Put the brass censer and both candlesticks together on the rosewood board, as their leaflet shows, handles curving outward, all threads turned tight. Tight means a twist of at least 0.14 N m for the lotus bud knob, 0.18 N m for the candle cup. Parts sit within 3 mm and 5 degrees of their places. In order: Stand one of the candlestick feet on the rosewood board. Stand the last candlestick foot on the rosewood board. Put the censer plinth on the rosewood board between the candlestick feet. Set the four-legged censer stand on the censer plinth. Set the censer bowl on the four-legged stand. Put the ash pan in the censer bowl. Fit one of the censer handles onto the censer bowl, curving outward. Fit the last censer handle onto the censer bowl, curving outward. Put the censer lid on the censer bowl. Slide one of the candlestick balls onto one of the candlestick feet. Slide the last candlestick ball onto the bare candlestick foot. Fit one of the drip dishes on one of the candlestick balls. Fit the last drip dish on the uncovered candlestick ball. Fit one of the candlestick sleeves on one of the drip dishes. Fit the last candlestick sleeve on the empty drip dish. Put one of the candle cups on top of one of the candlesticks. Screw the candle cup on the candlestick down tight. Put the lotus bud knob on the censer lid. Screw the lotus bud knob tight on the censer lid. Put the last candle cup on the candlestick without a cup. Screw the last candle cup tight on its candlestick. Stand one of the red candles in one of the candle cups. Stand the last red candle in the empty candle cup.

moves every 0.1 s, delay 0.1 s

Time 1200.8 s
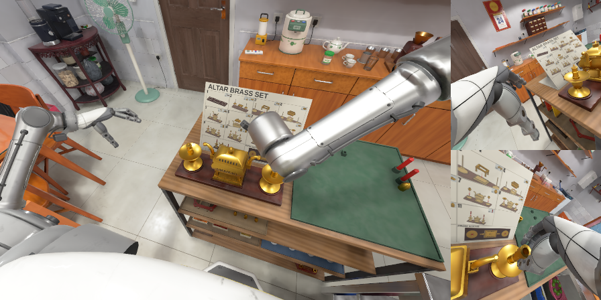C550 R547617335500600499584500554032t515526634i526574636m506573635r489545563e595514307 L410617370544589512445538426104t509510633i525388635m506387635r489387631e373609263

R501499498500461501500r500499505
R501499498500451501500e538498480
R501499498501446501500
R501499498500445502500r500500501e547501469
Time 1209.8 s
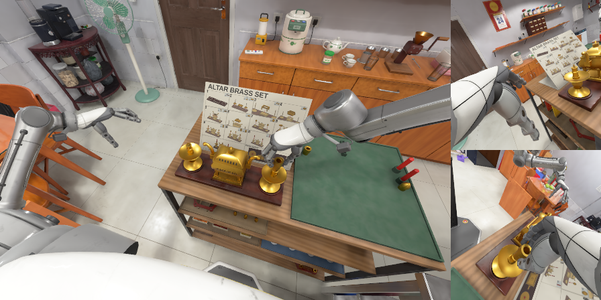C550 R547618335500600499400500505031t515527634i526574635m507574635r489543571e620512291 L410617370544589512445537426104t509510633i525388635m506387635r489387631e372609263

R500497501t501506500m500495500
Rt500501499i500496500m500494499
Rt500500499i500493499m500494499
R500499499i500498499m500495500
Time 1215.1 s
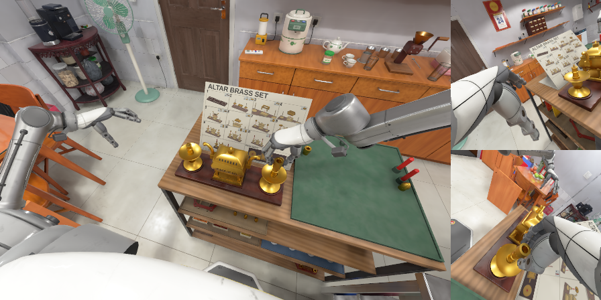C550 R547618336500600500402500522031t515527634i526574635m507574635r489543571e621511290 L410617370544589512445537426104t509510633i525388635m506387635r489387631e372609263

Ri500495500m500495500
R500498499t501504500i500495500m500495500
Rt500499500i500499500m500495500
Rm500495500
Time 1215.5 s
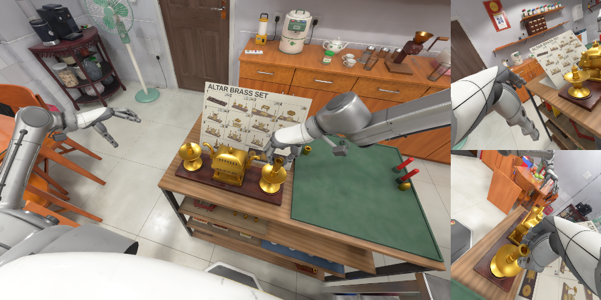C550 R547617336500600500402500522023t515530634i526570636m507568636r489543571e621510290 L410617370544589512445537426104t509510633i525388635m506387635r489387631e372609264

Rm500494500
R501500499m500497500
R501502499t501509498i499494499m500496498r500500499
R501503498500502500500t501516496i499491497m500494496r500500497
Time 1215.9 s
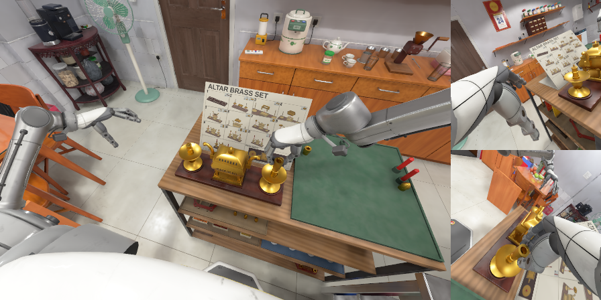C550 R547617336500600500402500522022t515529634i526570636m507564636r489543571e621510290 L410617370544589512445538426104t509510633i525388635m506387635r489387631e372609264

R502502498500514500500t502519495i499490497m499493496
R502501498500525500500t502520494i498490497m499492496r500500497
R502500497500520500500t502522493i498489497m499491496r500500497
Rt502524492i497486496m500492496r500500497
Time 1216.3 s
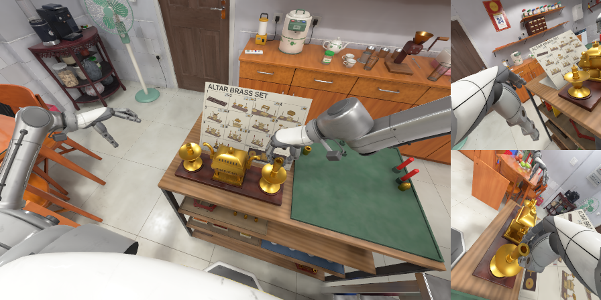C550 R547618336500600499410501543016t516532634i526569636m506560633r489543567e622510288 L410617370544589512445538426104t509510633i525388635m506387635r489387631e372609263

R500500498500502501500t502526491i497484494r500501497
Rt502525491r500501497
Rt502525491i497483494m500494497r500501497
Rt502525491r500501497
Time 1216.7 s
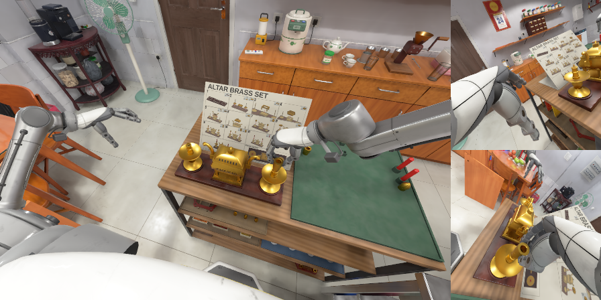C550 R547618336500600499411500546015t516533633i527569635m506560633r489544563e623510287 L410617370544589512445537426104t509510633i525388635m506387635r489387631e372609263

R500501498t502525491
R500501498500504500500t501525491r500501498
R500501497500520500500t501525491m500494498r500502499
R501501497500534500500t501525491
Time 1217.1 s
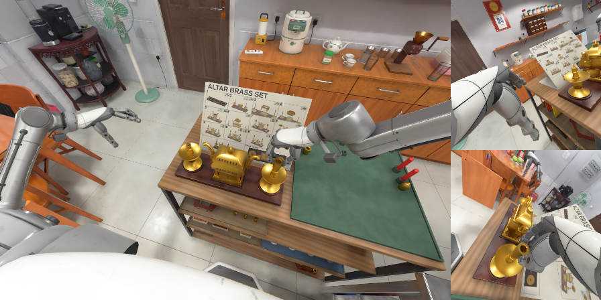C550 R547618336500600499414500551015t516533633i527569635m506559633r489545561e623510287 L410617370544589512445537426104t509510633i525388635m506387635r489387631e372609264

R501501497500526500500t501525491m500495498
R500501497501511500500t501525491
Rt501525491
Rt501525491
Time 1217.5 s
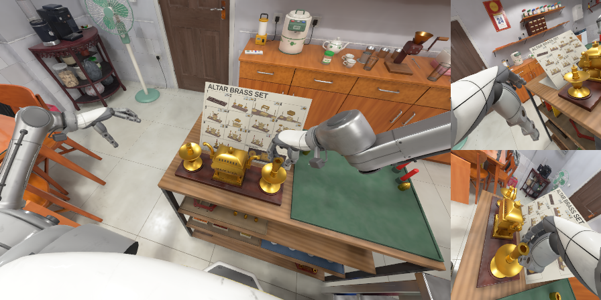C550 R547618336500600500433500574015t516533633i528569635m507559634r489547560e625511287 L410617370544589512445538426104t509510633i525388635m506387635r489387631e372609264

Rt501519494i496487496m500497499
Rt500507499i499495499m500499500
Rt500499500i500501500m500501500
hold
Ri500501500m500502500
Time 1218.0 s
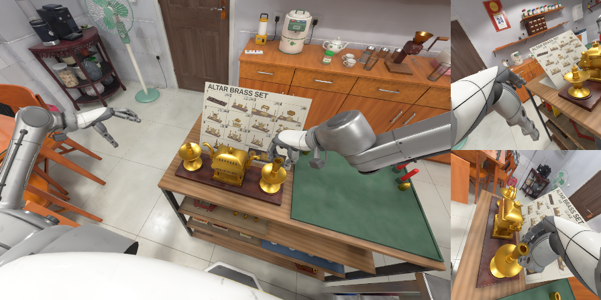C550 R547618336500600500433500574017t515532634i528570636m507559634r489547560e625511286 L410617370544589512445538426104t509510633i525388635m506387635r489387631e372609264

Rt500500499i500501500
Rt500498500i500503500m500504501
Rt499495500i499505500m500510501r500499503
Rt499494501i499504500m500516501r500497506
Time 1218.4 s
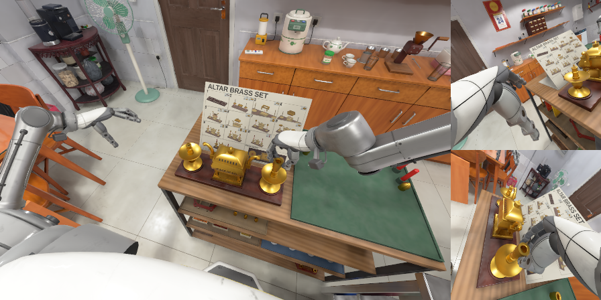C550 R547618336500600500433500574021t515530633i528572636m507561634r489547560e625511286 L410617370544589512445537426104t509510633i525388635m506387635r489387631e372609264

Ri499501500m500515501r500497507
R501499499500497500500t500499500m500506500r500498507
R500499500500483500500t500502500i499499500m500499500
R500500500500468500500t500503500r500500503
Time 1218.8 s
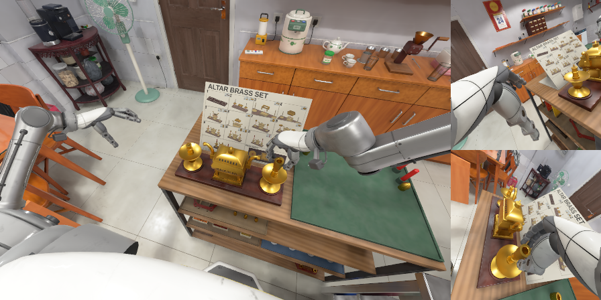C550 R547618336500600500430500571035t514525634i526575636m507577635r489543569e625511287 L410617370544589512445538426104t509510633i525388635m506387635r489387631e372609264

R500500500500460500500
R500499499500461500500r500500501
R500499499500475500500
hold
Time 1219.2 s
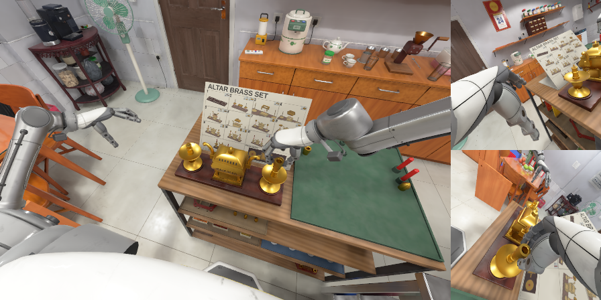C550 R547618336500600500405500530032t515527634i526575636m507575635r489544571e622511289 L410617370544589512445537426104t509510633i525388635m506387635r489387631e372609264

hold
hold
hold
hold
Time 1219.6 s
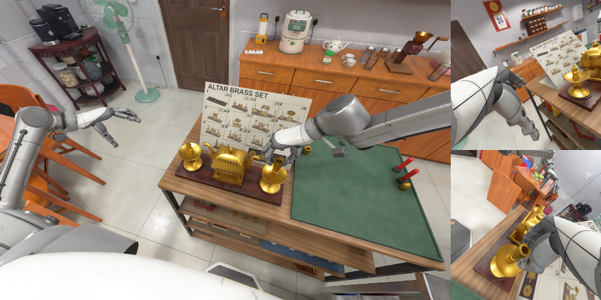C550 R547618336500600500403500522031t515527634i526575636m507575635r489543571e621511290 L410617370544589512445538426104t509510633i525388635m506387635r489387631e372609264

hold
hold
R501496498t501503500i500495500m500497500
R501494498t501505500i500494500m500496500
Ri500494500m500496500
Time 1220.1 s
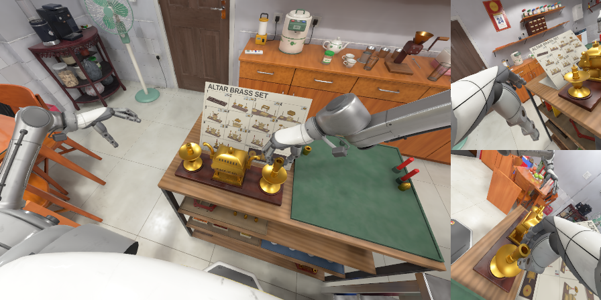C550 R547617336500600500403500522028t515528634i526572636m507573635r489543571e621510290 L410617370544589512445537426104t509510633i525388635m506387635r489387631e372609263

Rt500499500i500498500m500496501
Rm500496500
Rm500495500
Rm500494500
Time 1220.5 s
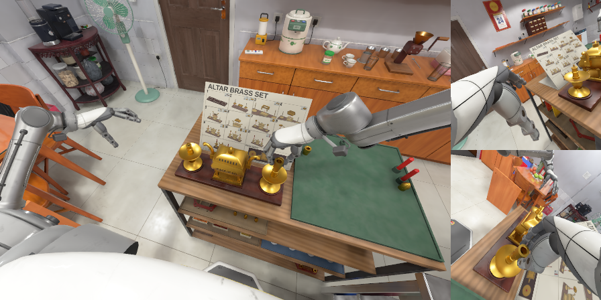C550 R547617336500600500403500522025t515527634i526570636m507567635r489543571e621510290 L410617370544589512445537426104t509510633i525388635m506387635r489387631e372609263

R501500498t500501500
R501501498m500495500
R501502498500502500500t501507499i499495499m500498499
R502502498500514500500t501516496i499490497m500494496r500500498
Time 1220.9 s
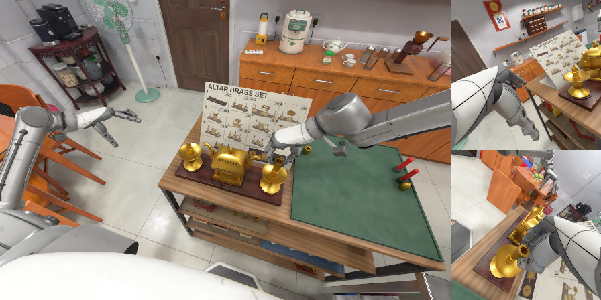C550 R547617336500600500403500523023t515527635i526570636m507563636r489543571e621510290 L410617370544589512445537426104t509510633i525388635m506387635r489387631e372609263

R502501498500525500500t502525492i498486495m500490494r500500497
R502500498500520500500t503529490i497484494m499489494r500500497
Rt502527491m499492497r500500497
Rt502526491i497483495r500500497
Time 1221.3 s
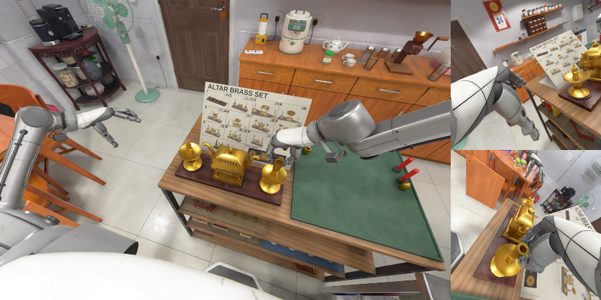C550 R547618336500600500411500546014t516533633i526570636m506556632r489543568e623510288 L410617370544589512445538426104t509510633i525388635m506387635r489387631e372609264

Rt502524491i497479493m500500501r500500497
Rt501519494i498484495
R500500497t500506498i499494498r500500501
Rt500499500i499500499m500500499r500500502
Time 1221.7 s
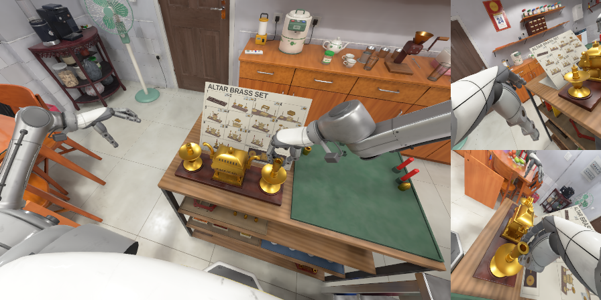C550 R547618336500600500411500546012t516534633i527570636m506554632r489544565e623510287 L410617370544589512445537426104t509510633i525388635m506387635r489387631e372609263

Rt500499500i499501500m500501500
Rt500499500m500502500
Ri499501500
Rt500498500i499503500m500505501
Rt499494500i499505499m500513502r500500501
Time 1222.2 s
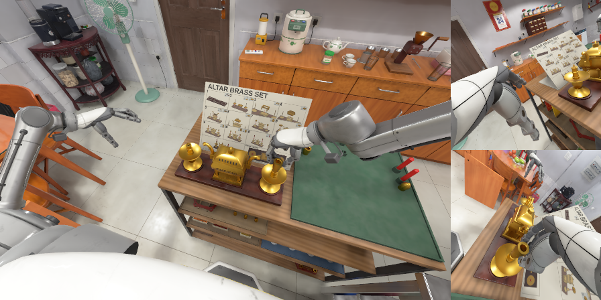C550 R547618336500600500411500546016t515531633i526573636m506555631r489544567e623510287 L410617370544589512445537426104t509510633i525388635m506387635r489387631e372609263

Rm501521503r500500503
Rt499497501i500501500m501521504r500500503
Ri500498500r500500503
Rt500501500m500501501
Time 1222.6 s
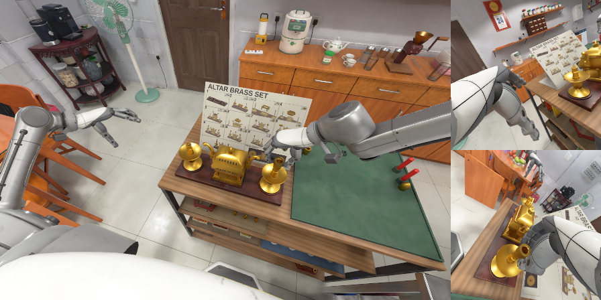C550 R547618336500600500411500546035t514526634i525577635m506577635r489543570e623510287 L410617370544589512445538426104t509510633i525388635m506387635r489387631e372609264

Ri500498500m500496500
Rt500501500
hold
hold
hold
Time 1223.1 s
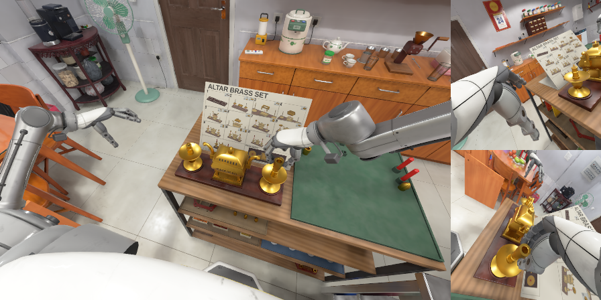C550 R547618336500600500411500546031t515527634i525574635m507575635r489543571e623510287 L410617370544589512445537426104t509510633i525388635m506387635r489387631e372609264

R500497499t500501500i500498500m500499500
R500496499t501505500i500495500m500496500
Ri500495500m500496500
Rt500501500i500495500m500496500
Rt500499500i500494500m500496500
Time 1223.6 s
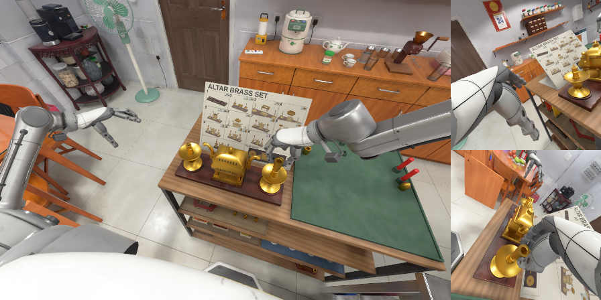C550 R547617336500600500411500546026t515529635i525570636m507571635r489543571e623509287 L410617370544589512445538426104t509510633i525388635m506387635r489387631e372609264

Ri500499500m500496501
Rm500496500
R501501498m500495500
R501502498m500494500
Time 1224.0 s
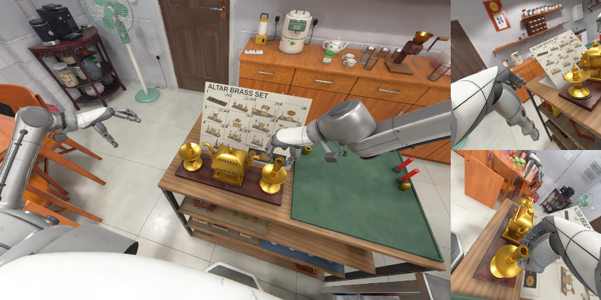C550 R547617336500600500411500546025t515527635i526569636m506567636r489543571e623509287 L410617370544589512445538426104t509510633i525388635m506387635r489387631e372609263

R501502499500503500500
R502501499500515500500t501508499i500495499m500498499
R502500498500525500500t502518495i499491497m500495496r500500498
R502499497500520500500t503527491i498487495m500490493r500500497
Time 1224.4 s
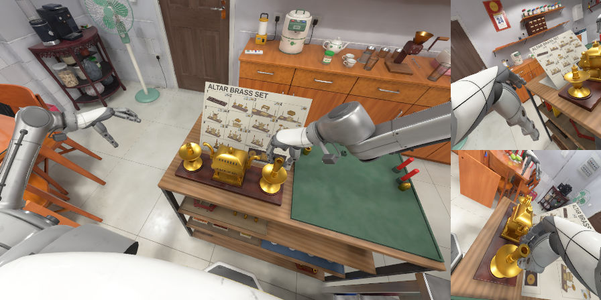C550 R547618336500600499416501554022t515528635i526569636m507563636r489543571e624510287 L410617370544589512445537426104t509510633i525388635m506387635r489387631e372609263

Rt503529490i497485495m499487493r500500497
Rt503528490r500500497
Rt502527491i497484495r500500497
Rt502526491i497482494m500493497r500500497
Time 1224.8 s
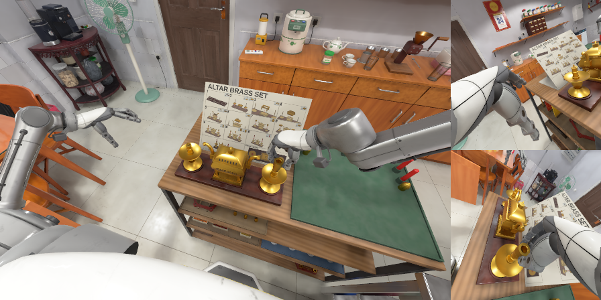C550 R547618336500600499427501568016t516532634i526569636m506560633r489544567e625511286 L410617370544589512445537426104t509510633i525388635m506387635r489387631e372609264

Rt502526490r500501497
R500500498t502526490r500501497
R500500498501511500500t502526490r500501497e498501503
R501500498500529500500t501523492i496483494m500495498r500501497
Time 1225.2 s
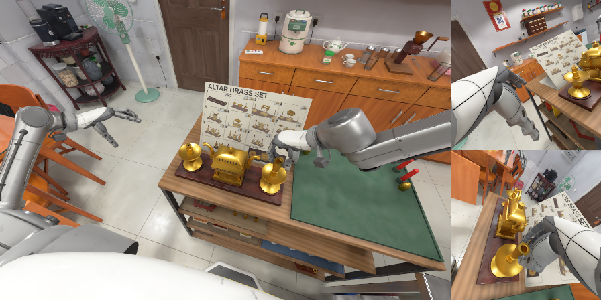C550 R547618336500600499427500568015t516533634i527569636m506559633r489544563e625511286 L410617370544589512445537426104t509510633i525388635m506387635r489387631e372609264

R501500498500532500500t502526491i496482494m500494498
R501500497500518499500t502526490i496481493m500495498r500501499
Rt502526490r500501499
Rt501526490
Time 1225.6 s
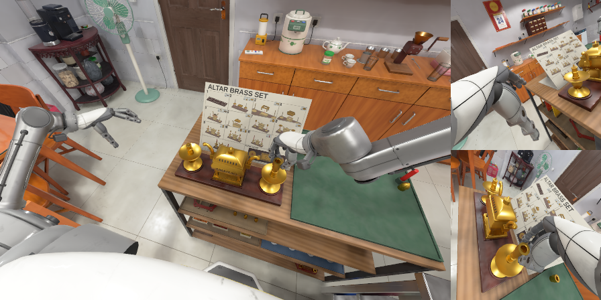C550 R548618336500600499453500588014t516533634i528569636m506558633r489545561e624512288 L410618370544589512445538426104t509510633i525388635m506387635r489387631e372609264

R500500498500501500500t501526490i495481493m500496498
Rt501525491
Rt501525491m500497499
Rt500513496i497490497m500498499
Rt500501500i501500500m500499500
Rt500499500m500501500
